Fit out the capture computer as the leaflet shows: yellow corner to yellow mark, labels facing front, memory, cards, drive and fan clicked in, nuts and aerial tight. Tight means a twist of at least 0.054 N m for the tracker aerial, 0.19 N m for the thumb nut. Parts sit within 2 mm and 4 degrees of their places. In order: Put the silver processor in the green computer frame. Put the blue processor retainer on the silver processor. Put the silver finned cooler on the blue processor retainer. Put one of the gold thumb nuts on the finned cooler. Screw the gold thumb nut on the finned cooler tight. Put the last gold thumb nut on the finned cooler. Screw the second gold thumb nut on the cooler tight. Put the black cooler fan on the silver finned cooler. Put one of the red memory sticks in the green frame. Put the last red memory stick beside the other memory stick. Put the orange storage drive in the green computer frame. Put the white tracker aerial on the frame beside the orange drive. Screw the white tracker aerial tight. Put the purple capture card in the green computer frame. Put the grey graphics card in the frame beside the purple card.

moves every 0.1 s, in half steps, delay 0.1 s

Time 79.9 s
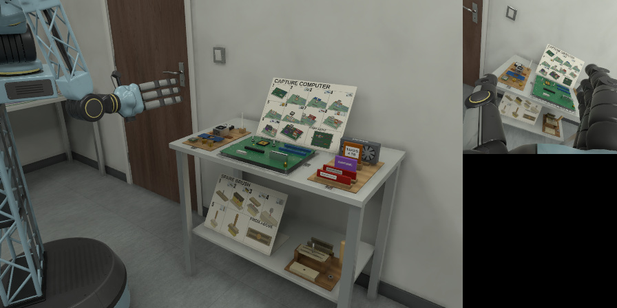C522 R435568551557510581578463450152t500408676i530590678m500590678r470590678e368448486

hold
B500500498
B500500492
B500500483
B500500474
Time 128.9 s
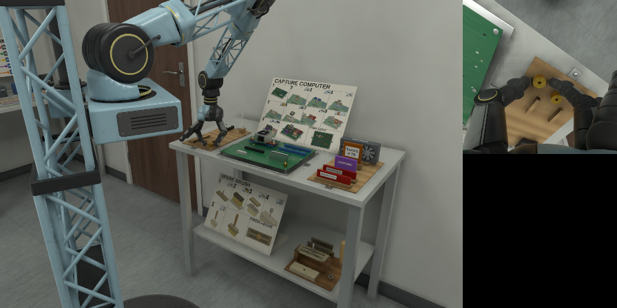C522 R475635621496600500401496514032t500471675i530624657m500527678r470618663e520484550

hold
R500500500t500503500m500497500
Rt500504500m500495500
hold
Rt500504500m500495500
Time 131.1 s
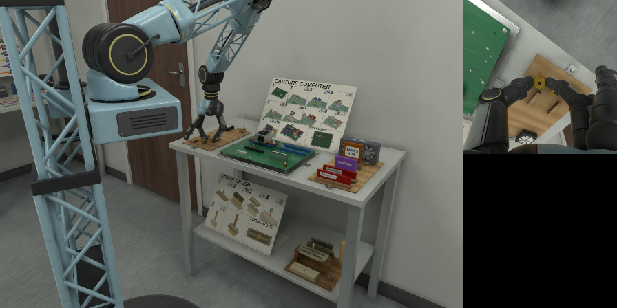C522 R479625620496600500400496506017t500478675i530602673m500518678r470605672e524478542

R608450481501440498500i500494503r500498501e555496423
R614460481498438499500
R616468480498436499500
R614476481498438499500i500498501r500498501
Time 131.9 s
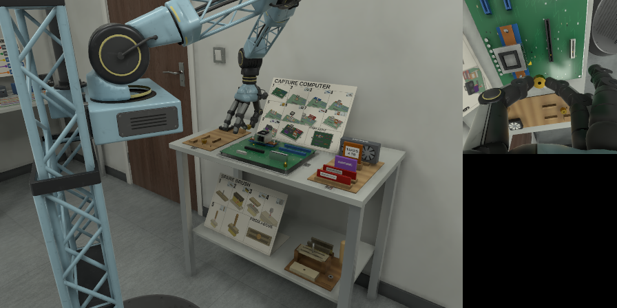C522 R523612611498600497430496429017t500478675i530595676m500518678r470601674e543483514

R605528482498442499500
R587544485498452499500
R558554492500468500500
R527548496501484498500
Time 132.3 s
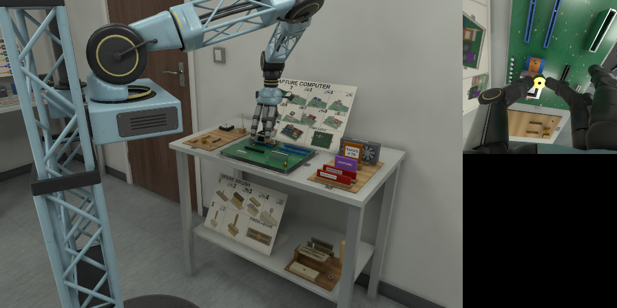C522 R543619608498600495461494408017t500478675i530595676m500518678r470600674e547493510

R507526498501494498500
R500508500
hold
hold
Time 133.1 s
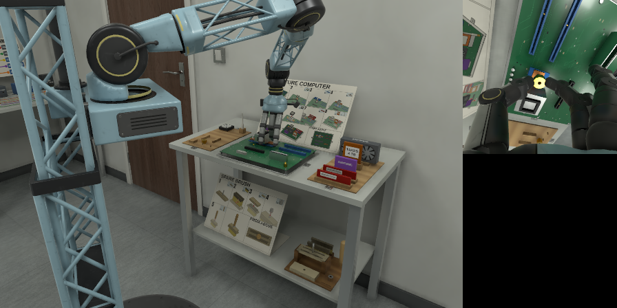C522 R545625607499600495465495406017t500478675i530595676m500518678r470600675e548497511

hold
R500500500
hold
hold
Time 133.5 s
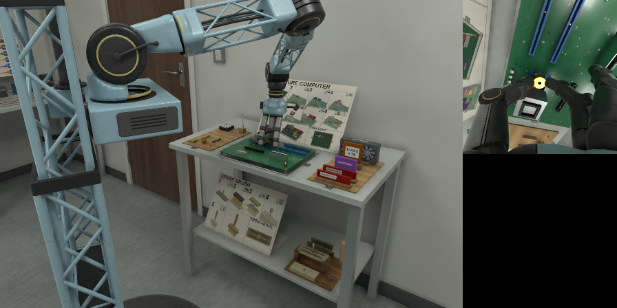C522 R545627608499600495465495406017t500478675i530595676m500518678r470600675e548498511

R500500500503530499500
R500500500503560499500
R500500500500576500500e495484503
R500500500499578502500
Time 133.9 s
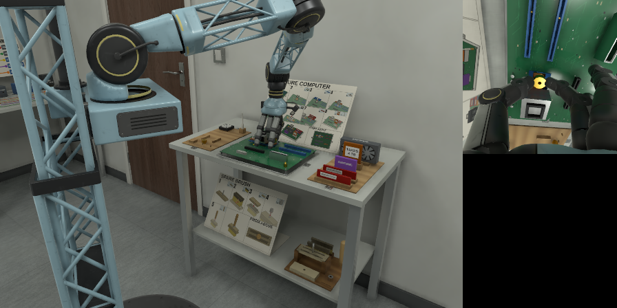C522 R545627608498600497437496422017t500478675i530595676m500518678r470600675e547496512

R500500500500578500500e497490503
R500500500500572500500t500511496m500483493r500499500
R500502500500546500500t500504499m500494498
Rt500499500m500501500r500501500
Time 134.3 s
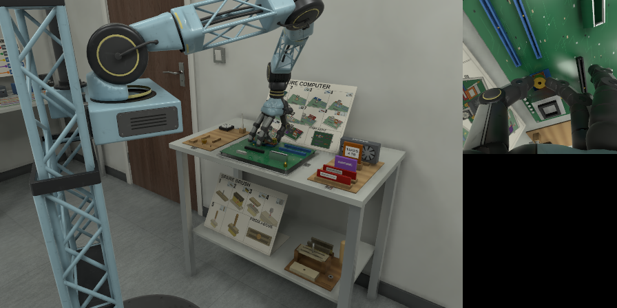C522 R545627608497600498409496459018t500478675i530595676m500519678r470599675e546493512

Rr500501500
Rt500499500
Rt500499500m500500499
Rt500497500m500502500
Rt500496500m500503500
Rm500503500
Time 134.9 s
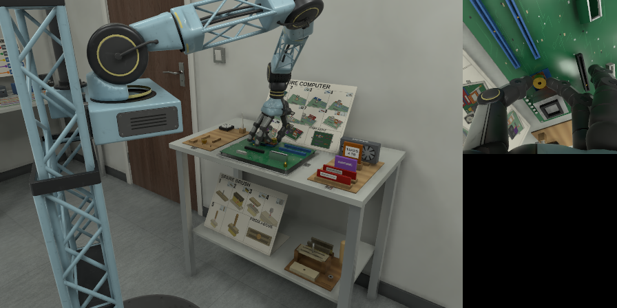C522 R545627608497600498408496460024t500474676i530595676m500522678r470600675e546493512

Rt500499500i500511494m500503500r500509494
Ri500517491r500517489
Ri500520488r500518487
R500498500500496500500i500516489r500515489
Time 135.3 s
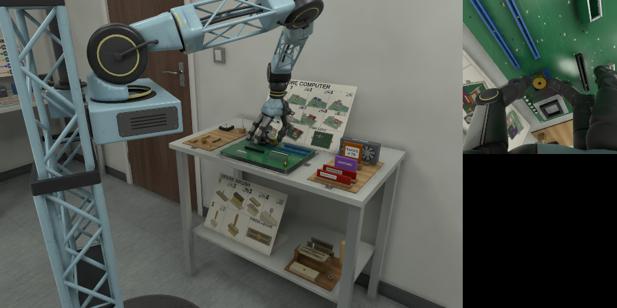C522 R545627608497600498408496460028t500473676i530610669m500525678r470614666e546493512

R501498498501476498500i500513490r500510492
R499500497503452497500i500510492
R499500497504438495500r500504497
R501500496504438495500
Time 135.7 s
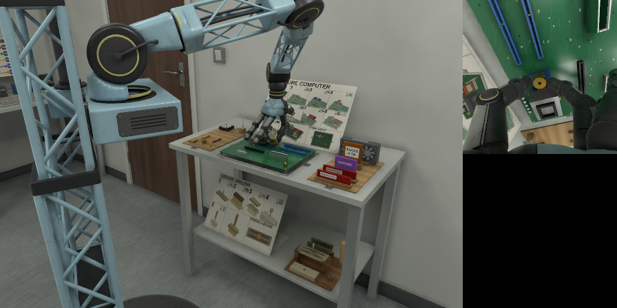C522 R545627608499600499423498436028t500473676i530623658m500525678r470624658e547493511

R515498488503456497500r500501499e509504478
R530500480501478498500i500501499e511506472
R540500494500492500500e509516486
R534500518r500502498
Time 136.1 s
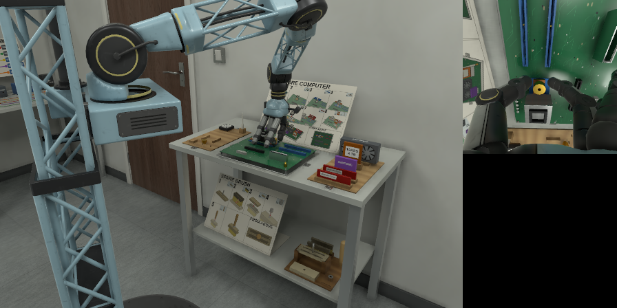C522 R549627605501600500438500422028t500473676i530624657m500525678r470623659e548494508

R503500528
R473500525
R458498524
R457498528m500498500
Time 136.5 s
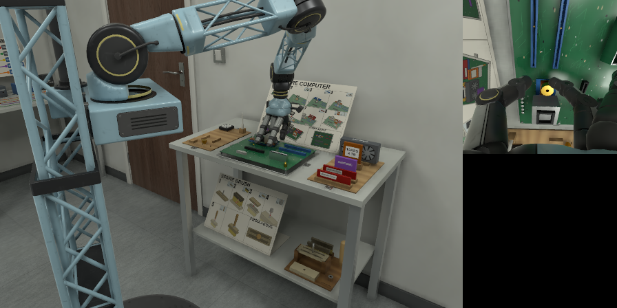C522 R548627609500600499438500421035t500473676i530624657m500531679r470623659e547496512

R461500504m500493499
R467500466m500490498e505482478
R490498448m500494499
R513498454m500499500
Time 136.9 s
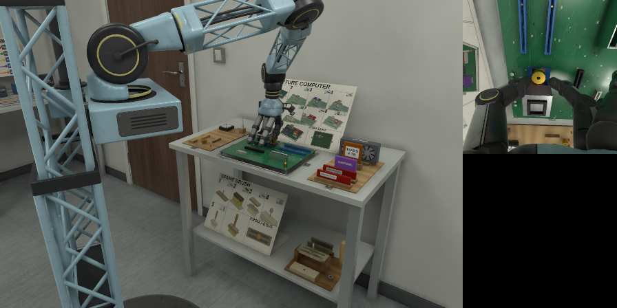C522 R542627607501600500439501421032t500469677i530624657m500524678r470623659e547493510

R525502456m500501500
R526502460t500508498
R537500504t500510498
R546500551t500509498e497534527
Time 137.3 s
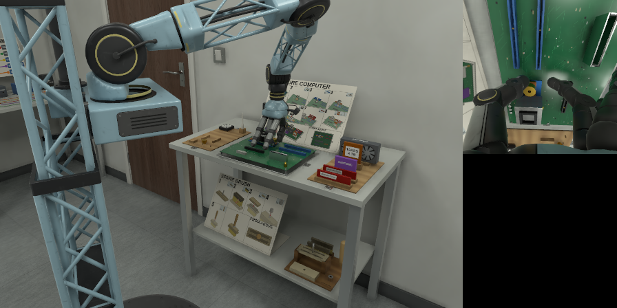C522 R548627601501600500438500421030t500472676i530625657m500525678r470623659e549492505

R520502561t500502500e493534540
R479502537t500499500
R460496525
R454498529
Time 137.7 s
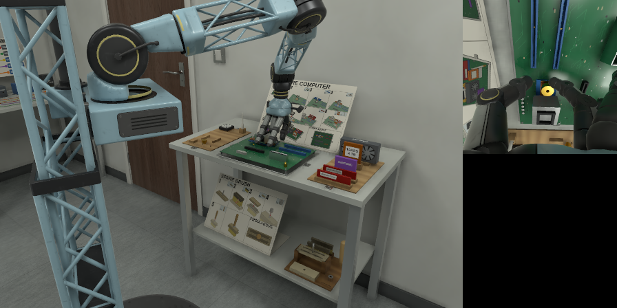C522 R548627609500600499438500421034t500474676i530624657m500531679r470623659e547496511

R459500503
R466498468m500490498
R491496446m500494499
R513498454m500499500e513492460
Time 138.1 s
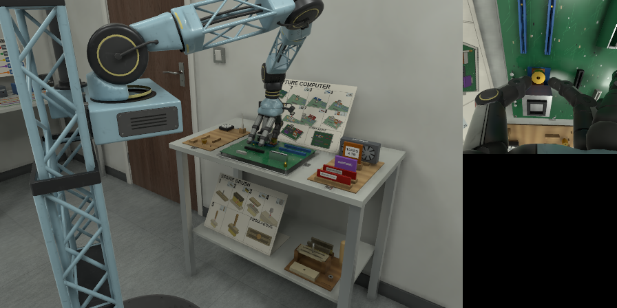C522 R542627607501600500438501421032t500469677i530624657m500524678r470623659e547492510

R527504456
R528502461t500509498
R537500504t500510498
R544500552t500509498
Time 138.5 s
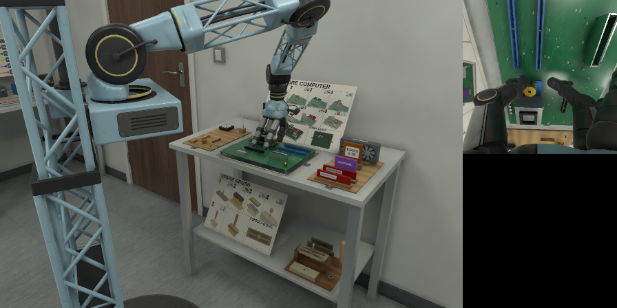C522 R548627601501600500438500421029t500472676i530625657m500524678r470623659e549492505

R518502561t500502500
R481502538t500499500e491514533
R460496525t500498501
R455498527
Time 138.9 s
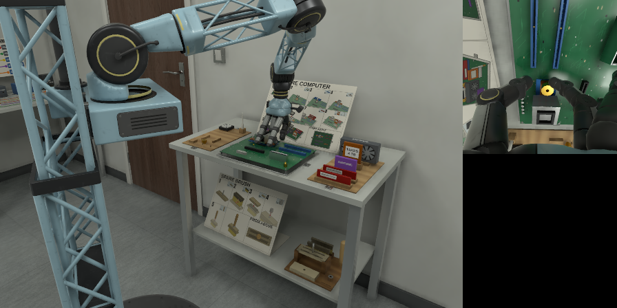C522 R549627609500600499438499421033t500474675i530625657m500531679r470623659e547496511

R459500503
R466500468t500499500m500491498
R492498449
R513498454m500499500e513492460
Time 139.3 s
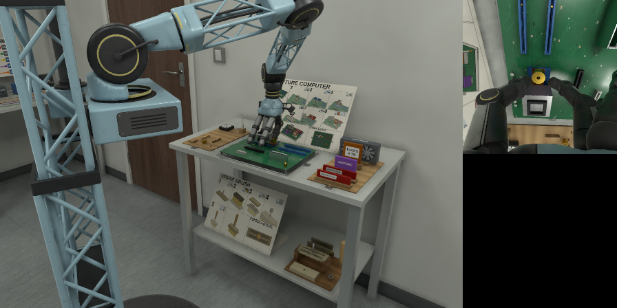C522 R542627607501600500438501421032t500469677i530625657m500524678r470623659e547492511

R525502456
R526502460t500508498
R537500504t500510498
R544500551t500509498
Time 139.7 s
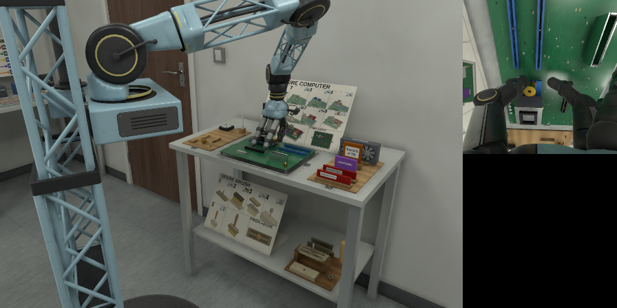C522 R548627601501600500438500421030t500472676i530625657m500525678r470623659e549492505

R520500561t500502500
R481502538t500499500e492516529
R460496525e491504527
R455498527
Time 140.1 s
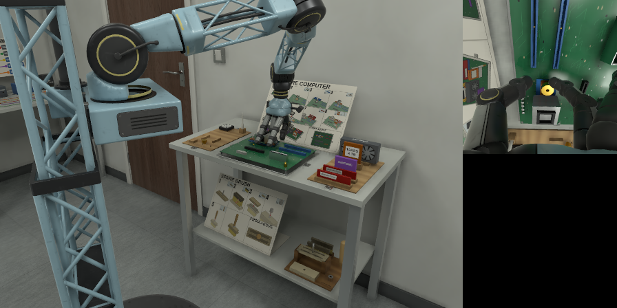C522 R549627609500600499438499421034t500474675i530625657m500531680r470623659e548496511

R459500503m500494498
R466500468m500490497
R492498449m500495498
R513498454m500499500
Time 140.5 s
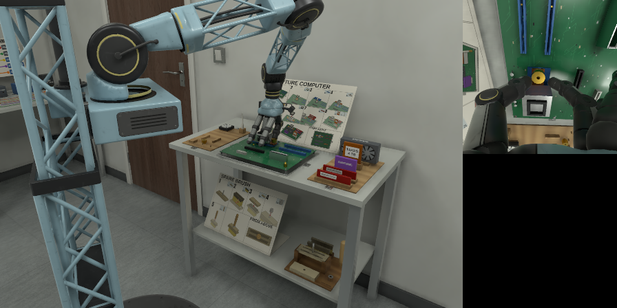C522 R542627607501600500438501421032t500469676i530625657m500524677r470623659e547492511

R525502456m500501501e513498460
R526502460t500508499
R537500504t500510498
R544500551t500509499
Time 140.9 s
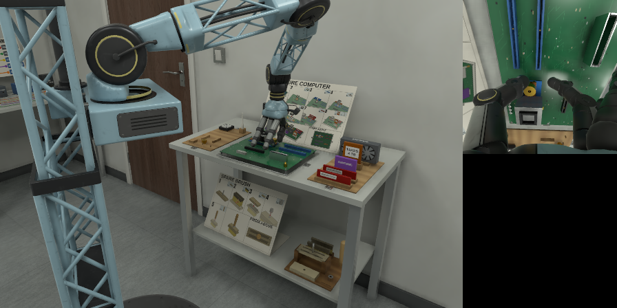C522 R548627601501600500438500421030t500472676i530625657m500525678r470623659e549493505

R518502561t500502500
R481502538t500499500
R462496525e492504525
R457498528e492504523
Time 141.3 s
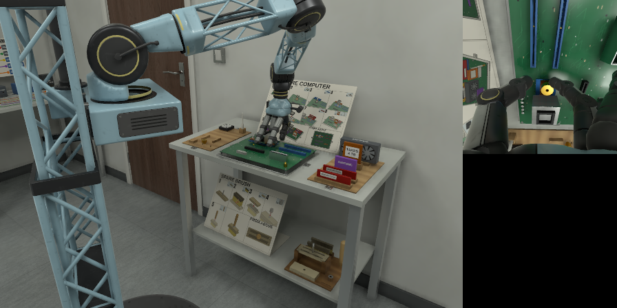C522 R549627609500600499438500421034t500474676i530625657m500531680r470623659e547496512

R459500503m500493498
R466498468m500490497
R490498448m500494498
R513498454m500499500
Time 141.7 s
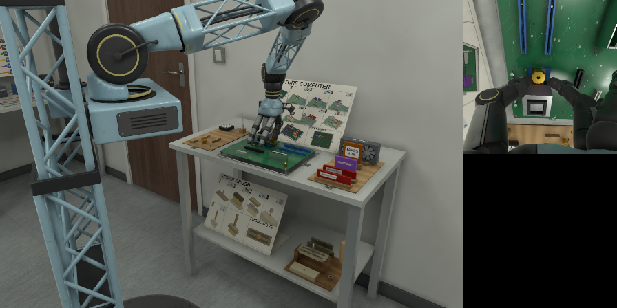C522 R542627607501600500438501421032t500469677i530625657m500524677r470623659e547492510

R525504456
R525502458t500508499m500502501
R520500490t500510498e507510485
R521500526t500509498
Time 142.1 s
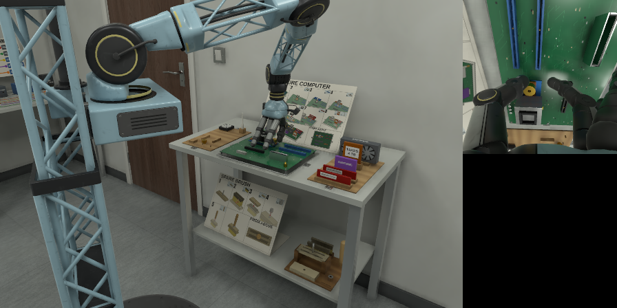C522 R547627600501600500438501421030t500471676i530625657m500525678r470623659e549491505

R515502532t500503499
Rt500499500
hold
R498500499
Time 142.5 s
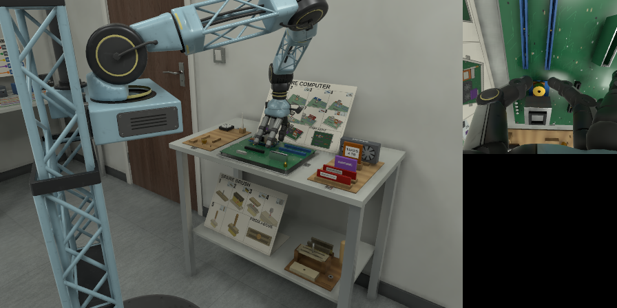C522 R549627604500600500438500421028t500474675i530625657m500525678r470623659e548494507

hold
hold
R515498513
R525498527
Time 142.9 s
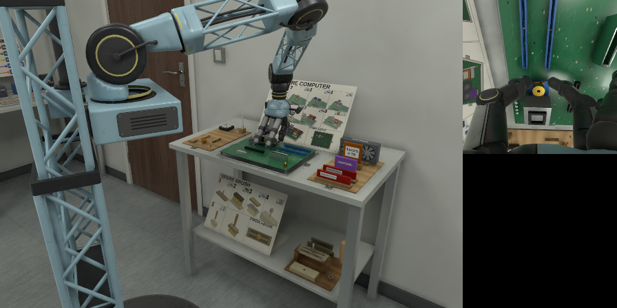C522 R550627605501600500438500421028t500473675i530625657m500525678r470623659e548494508

R504500531
R473500525
R460498525
R459498528m500496499
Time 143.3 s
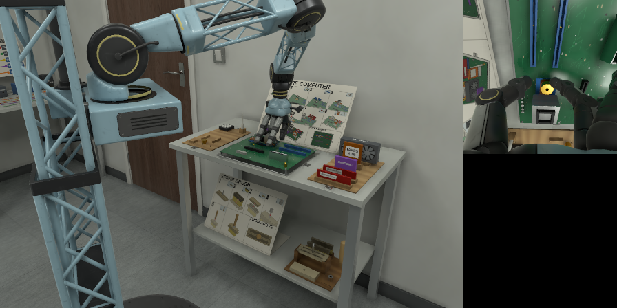C522 R548627610500600499438500421035t500473675i530625657m500532680r470623659e547495512

R464500501m500491498e498492499
R470500463m500490497e507482473
R491498446
R513498456m500499500
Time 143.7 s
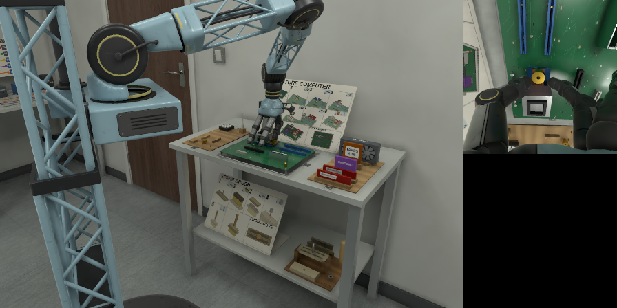C522 R542627607501600500438501421032t500468677i530625657m500523677r470623659e547492510

R525502458t500505499m500501501
R528502461t500509499m500502501
R537500502t500510498
R544500551t500509498e499538527
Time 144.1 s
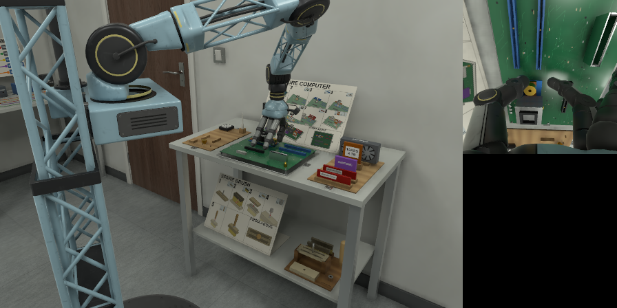C522 R548627601501600500438500421029t500472676i530625657m500525678r470623659e549492505

R518502561t500502499e494532538
R481502538t500499500
R460496525
R455498527
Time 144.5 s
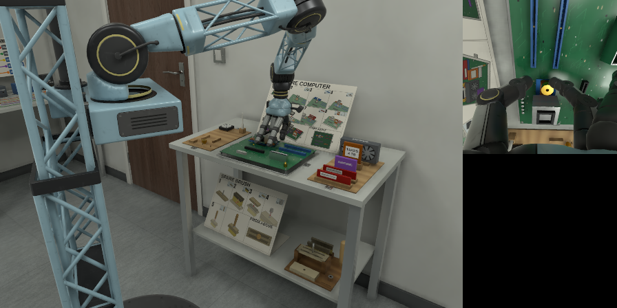C522 R548627609500600499438500421033t500474675i530625657m500531679r470623659e547496512

R459500503m500493498
R468500468m500491498
R492498449m500495499
R513500454m500499500e513492460
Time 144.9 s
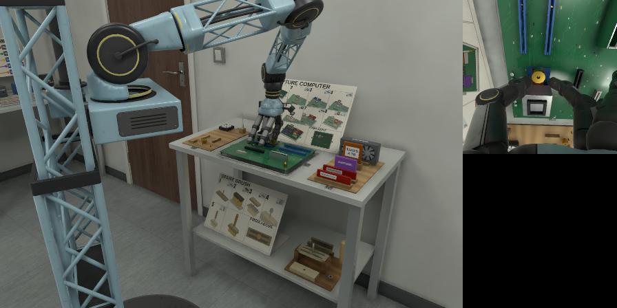C522 R542627607501600500438501421032t500469677i530625657m500524678r470623659e547492511

R525502456m500501500e513496460
R526502460t500508498e512500464
R537500504t500510498e505518497
R544500551t500509498
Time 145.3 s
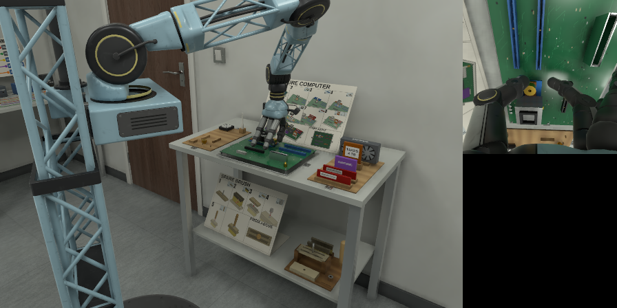C522 R548627601501600500438500421030t500472676i530625657m500525678r470623659e549493505

R520502561t500502500
R479502537t500499500
R460496525
R457496528
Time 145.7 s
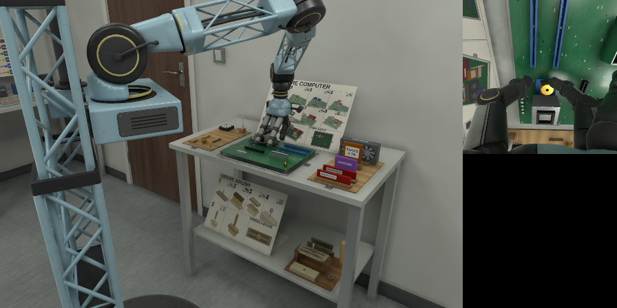C522 R548627609500600499438500421033t500474675i530625657m500530679r470623659e547495512

R461500504m500494499
R466500468m500491498e505484478
R490498448m500494499
R513498454m500499500
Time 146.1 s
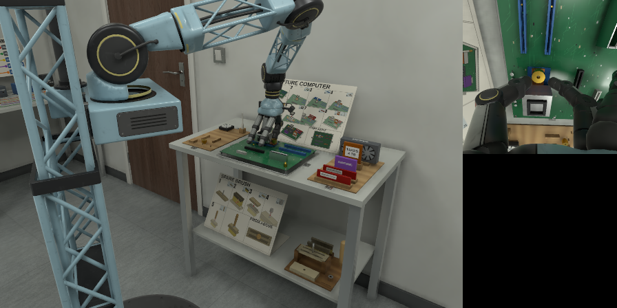C522 R542627607501600500438501421032t500469676i530625657m500524678r470623659e547493510

R525502456
R528502461t500508499
R537502504t500510498
R544500551t500509498
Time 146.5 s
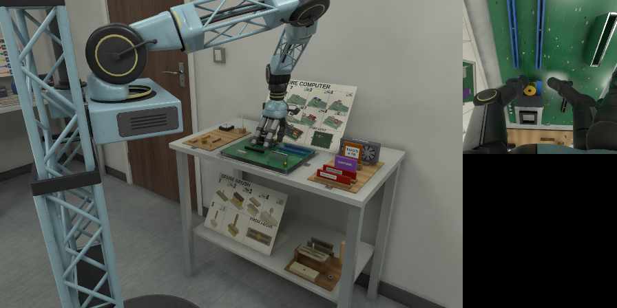C522 R548627601501600500438500421030t500471676i530625657m500524678r470623659e549492505

R518502561t500503499e493532540
R481500538t500499500
R462498525
R456498530
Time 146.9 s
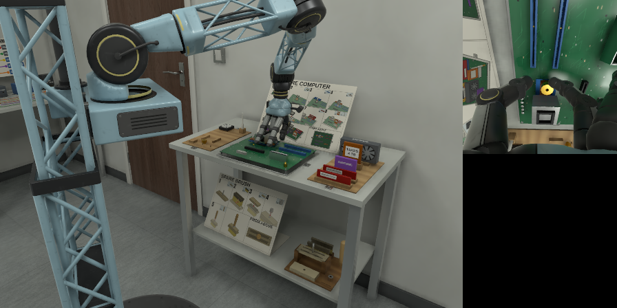C522 R549627609500600499438499421033t500474675i530625657m500531679r470623659e547496512

R458500505
R466498468m500490498
R491496446
R513498454m500499500
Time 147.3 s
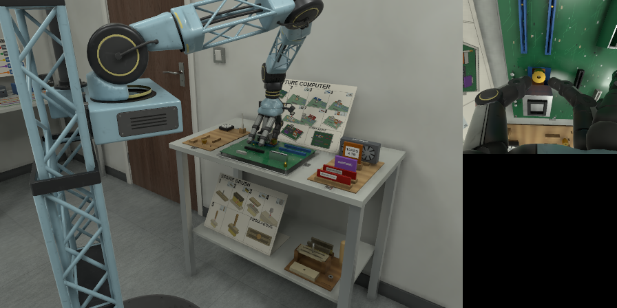C522 R542627607501600500438501421032t500469676i530625657m500524678r470623659e547492511

R525504456e513496460
R528504461t500508499e514506465
R537502502t500510498
R544500551t500509499
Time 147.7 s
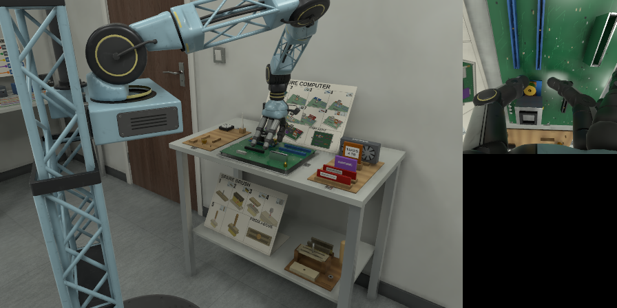C522 R548627601501600500438500421029t500472676i530625657m500524678r470623658e549493505

R518500561t500502500
R479500539t500499500
R462496525
R457498528
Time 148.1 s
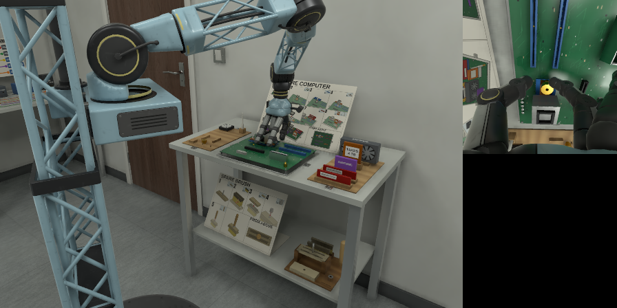C522 R548627609500600499438500421034t500474676i530625657m500531680r470623658e547495512

R461500504m500493498e497492503
R467500466m500490497e506484477
R491498446
R513498454m500499500
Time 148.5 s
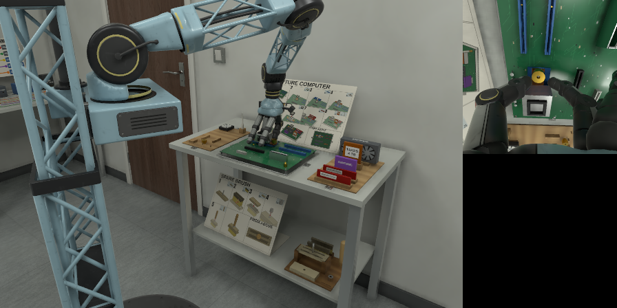C522 R542627607501600500438501421032t500468677i530625657m500523677r470623658e547492510

R525502458m500501501
R528502461t500509499m500502501
R537502504t500510498
R544502551t500509498e499538529
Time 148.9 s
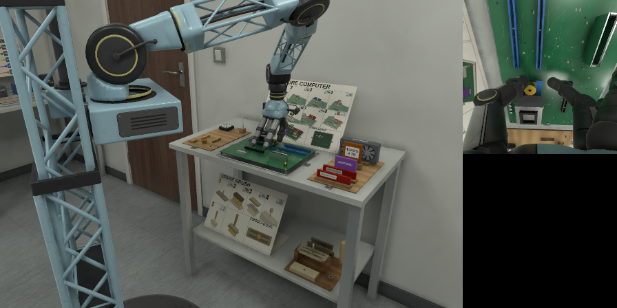C522 R547627600501600500438500421031t500470676i530625657m500525678r470623658e548491505

R518502561t500502499
R481500538t500499500
R462496525
R455498527
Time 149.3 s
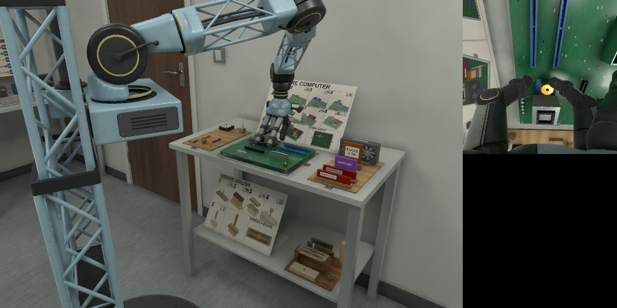C522 R550627608500600499438499421031t500474675i530625657m500529679r470623658e548496511

R458500505m500493498
R466498470m500490498
R490498448m500495499
R513500454m500499500e513492460
